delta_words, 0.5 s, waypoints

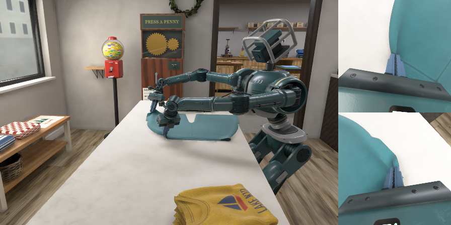R -114 459 1670, -29 84 -45, -86 -2 51, 3. L -21 468 1268, -21 87 44, 92 2 39, 3. Base. Camera 1296, 0 27 96, 100 0 0

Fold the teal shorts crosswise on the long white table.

R right 23 up 39 away 2 tipaway 1 ccw 3 tipleft 1 close 2 L right 13 up 21 away 1 tipaway 2 cw 3 tipleft 2 close 2 B500500500
